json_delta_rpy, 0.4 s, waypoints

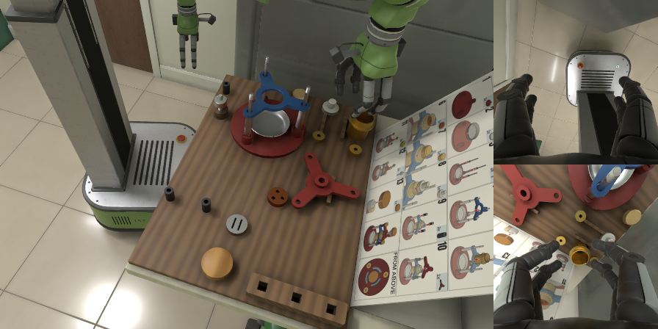R 601 -374 1003, 0 0 -100, -27 96 0, 48, tips 18 -32 146, 18 32 146, -18 31 146, -18 -32 146. L 209 163 695, 0 0 -100, 0 -100 0, 126, tips 18 74 147, 18 -74 147, -18 -74 147, -18 74 147. Base. Camera 335 -915 1526, 6 58 -81, 100 -2 6

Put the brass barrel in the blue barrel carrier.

{"right": {"position": {"x": -1.2, "y": -3.2, "z": -0.8}, "rotation": {"roll": 0.3, "pitch": -0.1, "yaw": 0.0}, "grip": 0.39, "index": {"index_x": 0.0, "index_y": 0.4, "index_z": -0.1}, "middle": {"middle_x": 0.0, "middle_y": 0.7, "middle_z": -0.1}, "ring": {"ring_x": 0.0, "ring_y": -0.5, "ring_z": -0.1}}, "left": {"position": {"x": -0.7, "y": -2.0, "z": 0.8}, "rotation": {"roll": 0.2, "pitch": 0.0, "yaw": 0.0}}, "base": {"forward": 4.8, "left": 14.1, "turn_left": 0.0}}
